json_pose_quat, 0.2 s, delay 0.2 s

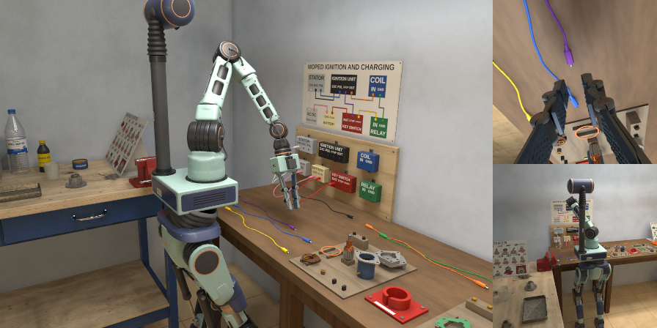R 323 -122 99, 0 -35 -94, 100 -2 1, 21. Base. Camera -521 -1186 599, 50 83 -25, 86 -52 0
{"arm": {"position": [0.323, -0.122, 0.099], "rotation": [0.126, 0.704, 0.688, -0.124], "gripper": 0.021}, "base": [0.000, 0.000, 0.000]}

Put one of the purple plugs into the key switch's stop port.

{"arm": {"position": [0.322, -0.122, 0.090], "rotation": [0.124, 0.706, 0.685, -0.126]}}
